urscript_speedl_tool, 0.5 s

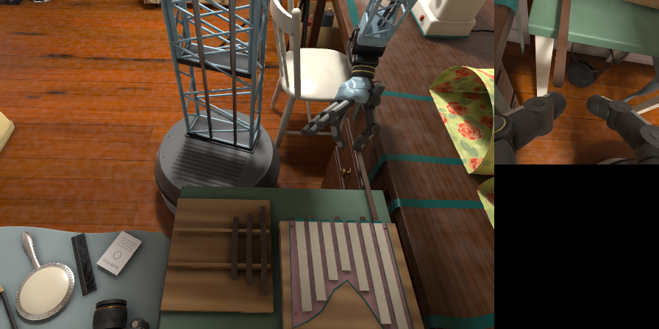R 298 673 561, -14 65 -74, -98 -19 2, 20, tips 0 -23 176, 30 124 157, 0 21 178, -30 125 157. Camera 706, 1 81 58, 100 -2 0

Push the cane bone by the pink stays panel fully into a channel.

speedl(in_tool([0.087, 0.004, 0.075, 0.00, 0.00, 0.00]), a=5)
rq_move(221)
set_thumb([0.000, 0.000, 0.000])
set_index([0.000, 0.000, 0.000])
set_middle([0.000, 0.000, 0.000])
set_ring([0.000, 0.000, 0.000])
